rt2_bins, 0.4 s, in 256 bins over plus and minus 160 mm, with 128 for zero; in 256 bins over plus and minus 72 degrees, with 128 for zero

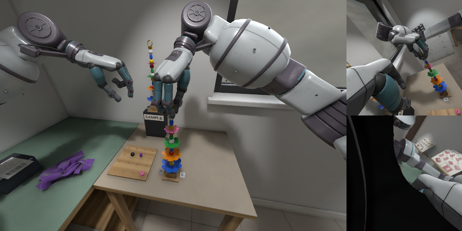R 568 72 1111, -5 3 -100, -86 51 5, 5, tips 22 46 152, 34 72 154, 9 71 154. L 636 268 1122, 10 -27 -96, -33 90 -29, 13, tips 21 -34 153, 23 -82 155, 8 -54 93. Base. Head 10 30. Camera 263 16 1269, 85 15 -50, 17 -99 0

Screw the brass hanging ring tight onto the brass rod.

0 128 127 128 128 128 89 255 128 128 128 128 128 128 128 128 128 128 128 128 128 128 128 226 128 128 128 128 128 128 128 128 128 128 128 128 128 128
